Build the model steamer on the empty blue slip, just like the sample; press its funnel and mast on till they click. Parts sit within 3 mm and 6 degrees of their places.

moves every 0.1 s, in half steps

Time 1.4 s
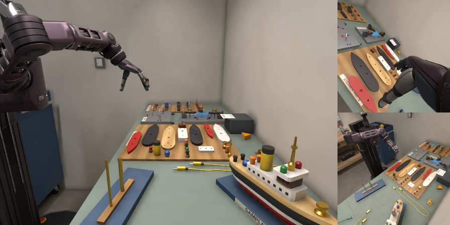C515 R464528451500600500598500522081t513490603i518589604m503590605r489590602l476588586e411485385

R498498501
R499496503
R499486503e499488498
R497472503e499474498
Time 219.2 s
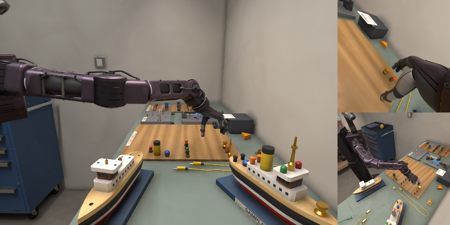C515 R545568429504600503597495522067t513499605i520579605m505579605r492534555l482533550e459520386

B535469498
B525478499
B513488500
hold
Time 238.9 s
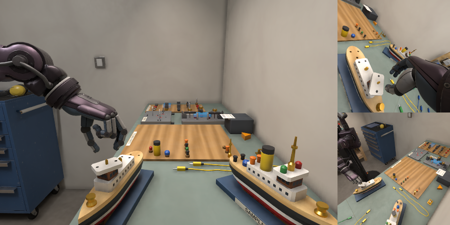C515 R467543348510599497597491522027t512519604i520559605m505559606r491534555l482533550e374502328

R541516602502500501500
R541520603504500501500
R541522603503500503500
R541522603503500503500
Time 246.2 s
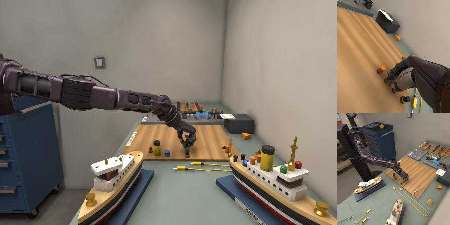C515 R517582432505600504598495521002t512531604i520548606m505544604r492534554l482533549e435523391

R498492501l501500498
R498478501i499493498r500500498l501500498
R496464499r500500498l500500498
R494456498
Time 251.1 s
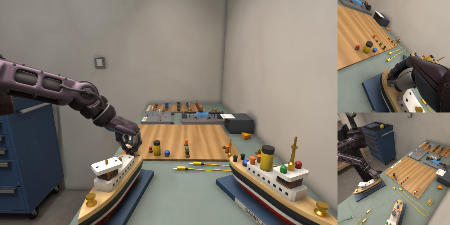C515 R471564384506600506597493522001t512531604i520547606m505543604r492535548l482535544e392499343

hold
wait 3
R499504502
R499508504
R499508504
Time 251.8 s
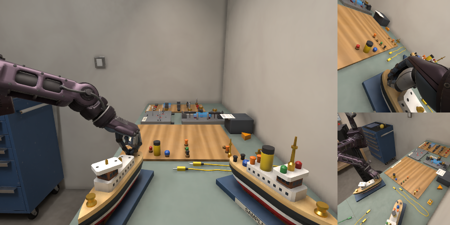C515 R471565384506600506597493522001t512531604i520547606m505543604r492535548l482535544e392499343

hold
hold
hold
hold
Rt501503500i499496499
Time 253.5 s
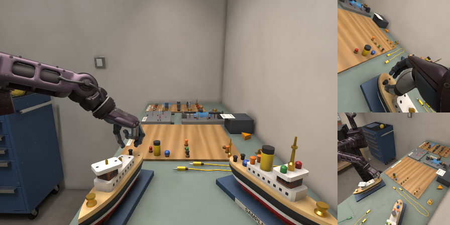C515 R471558384506600506597493522023t513520605i520555605m505555605r492533554l482532549e391496343

R532482526r500500501l500500501
R557494542t500502500e558520523
R578500554r500501501e577530535
R590502564l500501501
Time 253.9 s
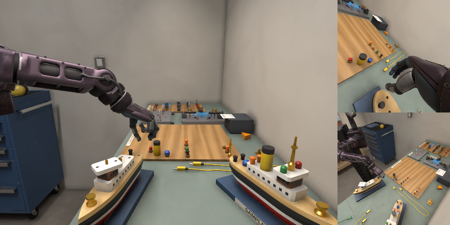C515 R483557392505600506597494522020t513522605i520555605m505555605r492534555l482532549e401499347

R594502569498500499500
R596504570
R596504570498502499500
R593512567
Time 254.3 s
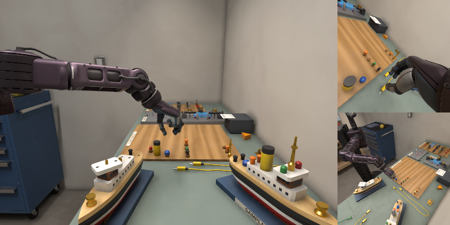C515 R502558406504600505597495522020t513523605i520555605m505555605r492534555l482533550e419506361

R588526563
R572548553
R551570538
R528576519498500499500
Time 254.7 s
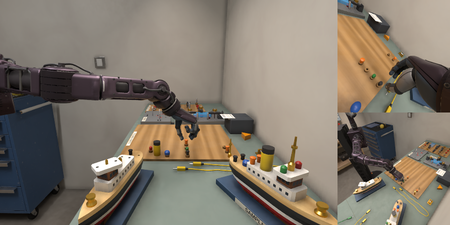C515 R516569415504600505598495522020t513523605i520555605m505555605r492534555l482533550e430515377

R510562507
R500540500
hold
hold
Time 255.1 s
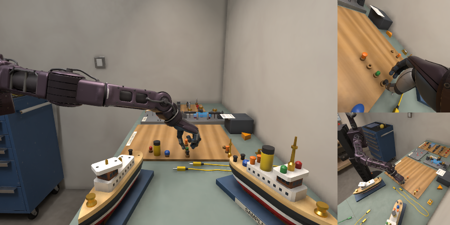C515 R516576415504600505597495522020t513523605i520555605m505555605r492534555l482533550e432518381

R498498501
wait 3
R496498499
hold
hold
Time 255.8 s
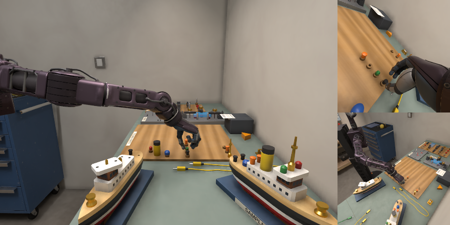C515 R516576415504600505597495522020t513523605i520555605m505555605r492534555l482533550e432518381

hold
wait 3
R495512503
R495524503
R498530501
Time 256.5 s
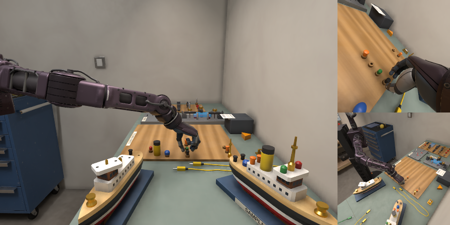C515 R516579416504600504597495522020t513523605i520555605m505555605r492534555l482533550e432519381

R498524501
R498514501
hold
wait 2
Rt500505500i500495500m500495500
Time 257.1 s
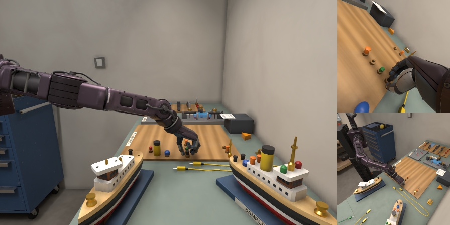C515 R516582415504600504597495522020t513523605i520555605m505555605r492534555l482533550e432520382

hold
Rt500505500i500495500m500494500
Rt500505500i500495500m500494500
Rt500505500i500495500m500494500
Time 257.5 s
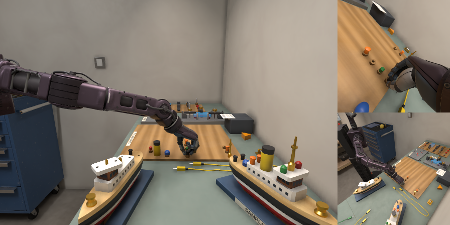C515 R516582416504600505597495522008t513528605i520550605m505549606r492534555l482533550e432520382

Rt499505500i500494500m500494500
Rt500502499i500498499m500499499
Rt501506497i499497498m500499498r500500499l500500499
Rt502508497i498496498m500498498r500500497l500500498
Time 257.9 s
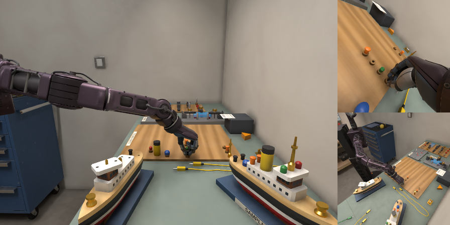C515 R516582416504600505597495522003t512530604i521548605m505545605r492534555l482533550e432520382

Rt502507498i499496499
R498492501t502504499m500499500l500500498
R498478501r499500498l500500498
R498462501
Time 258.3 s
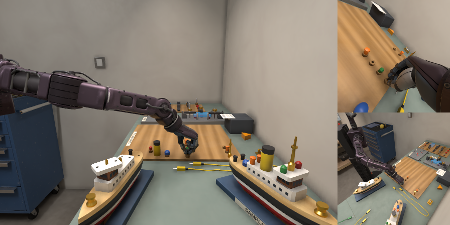C515 R516580416504600505597495522002t513531604i521548606m506544605r492534552l482533547e432519382

R496450501500498500500r500501498l500501498
R494432498500496500500
R494410498500494500500
R483400489500492500500
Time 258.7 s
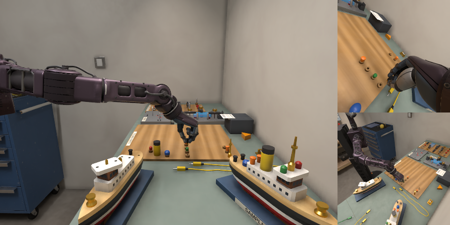C515 R516567415504600505597495524003t513531604i521548606m505544605r492535550l482534546e431515379

R460406472500490500500
R439428453500488500500
R422460439500486500500t502506498i498495498m500499499e439464415
R412488430500486500500m500498499r499500499l500500499e425468413
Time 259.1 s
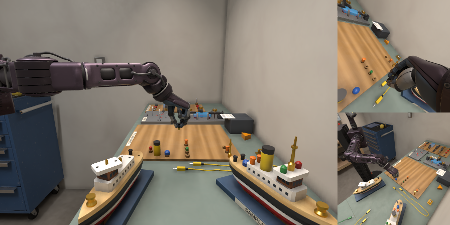C515 R506552407504600504595494532002t513531604i520548606m505544604r492535550l482534546e423508365

R407504427500486500500t502507498i499494498
R407512427499486502500i499494498r500501498
R408512429501486502500
R415512435501488502500l501500499
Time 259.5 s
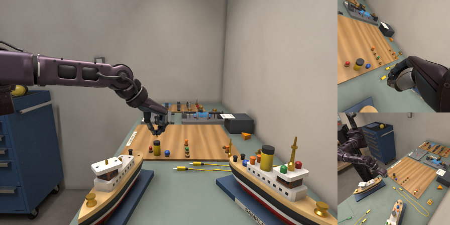C515 R488554392504600505591494540002t513531604i520548606m506544604r492536549l482534545e406502350

R425512443499490502500
R443518458499492502500
R467526478499494502500
R488526492t502504499i499495498m500501500
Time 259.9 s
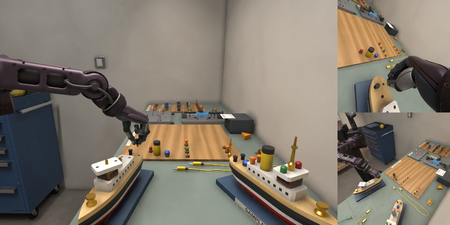C515 R476557383503600505589495546002t513531604i520548606m506543604r492536548l482534544e394501344

R496516499500498500500r500499501l500500501
hold
hold
hold
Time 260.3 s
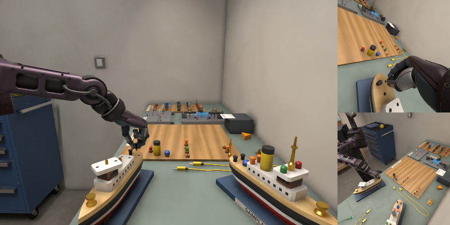C515 R475559382503600505588494546003t513531604i520547605m506544604r492535549l482534545e394502344

hold
R501500504
hold
R501500504
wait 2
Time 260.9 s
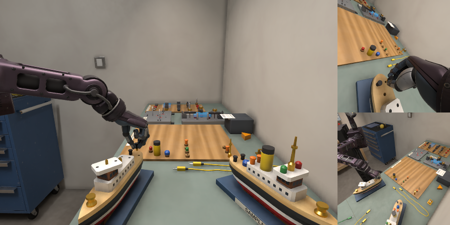C515 R476559383503600505588495546003t513531604i520547605m506544604r492535549l482534545e394502344

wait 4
R499510502502500501500
R501518502502500499500
R503516503
R503510503
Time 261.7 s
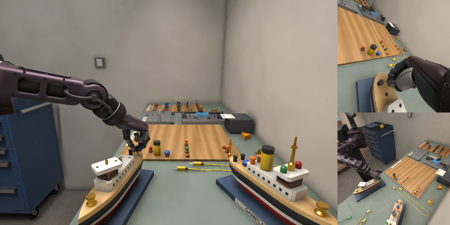C515 R476562383504600507588493546003t513531604i520547605m506544604r492535549l482534545e395503344

R502506501
R502504501
R501504502
R501504502
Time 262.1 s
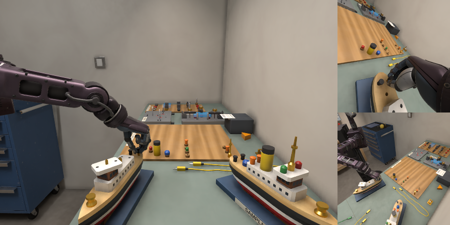C515 R477563383504600507588493546003t513531604i520547605m506544604r492535549l482534545e395503344

R499504502
hold
R499502504
hold
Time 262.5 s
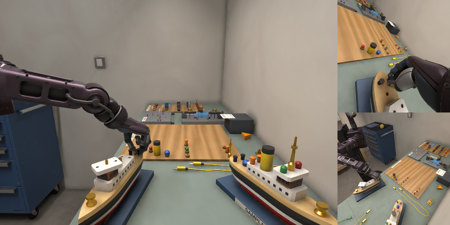C515 R477564383504600507588493546003t513531604i520547605m506544604r492535549l482534545e396503344

hold
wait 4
R499504504
R499508504
hold
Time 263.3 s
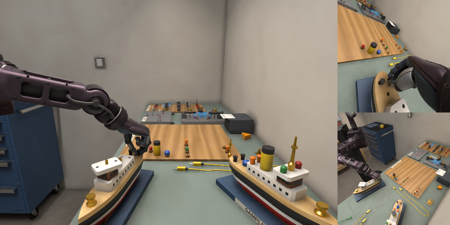C515 R477565383504600507588493546003t513531604i520547605m506544604r492535549l482534545e396504344

hold
hold
Rt501502499i499498499
Rt501500500i500499500
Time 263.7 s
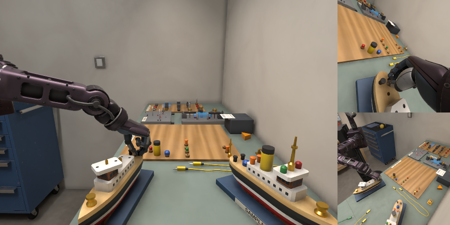C515 R477565383504600507588493546003t513530604i520548605m506544604r492535549l482534545e396504344

Rt500498500i500502500m500502500
Rt500496500i500504500m500505500
Rt500492500i500508499m500510500r500500502l500500501
Rt500491500i500507500m500509501r500500503l500500502
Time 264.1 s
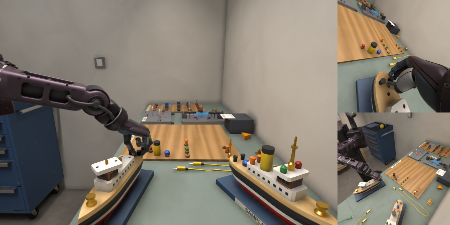C515 R477565383504600507588493546013t513526604i520553605m506551604r492535550l482534545e396504344

Rt500491500i500504500l500500503
Rt500493501r500500503
R498492501e497510497
R498476501l500500501e493506496
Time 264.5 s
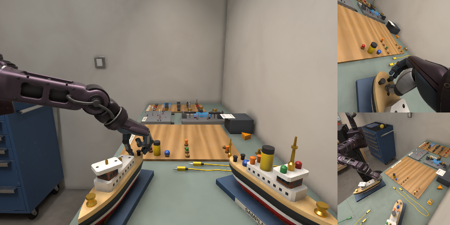C515 R477564383504600507588494546024t513519605i520556605m506555605r492535554l482534548e396504344

R499464502t500501500r500500501e496496499
R499460504t500504500e496494499
R504466514500498500500r500499501l500500501e507494504
R514472529500496500500t500503500e520498510
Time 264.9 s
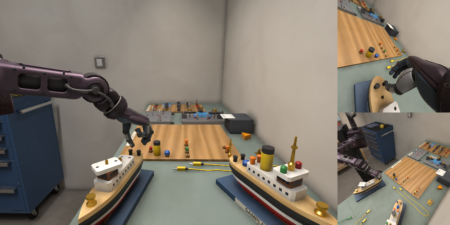C515 R477557384504600507588494547021t513522605i520556605m506555605r492534555l482534549e395503344

R528482548498492499500r500499501l501499501
R540486568498488499500
R550488586498484499500
R553486595496482499500
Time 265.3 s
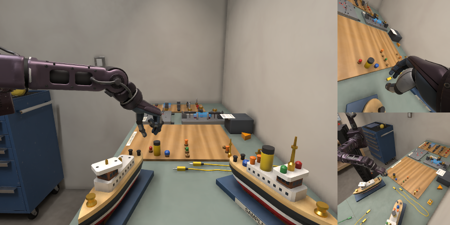C515 R486554397503600506583494555020t513522605i520556605m506555605r492534555l483533550e405504349

R553492597497482497500
R552504592497484497500
R543528579498484499500
R532556560498486499500
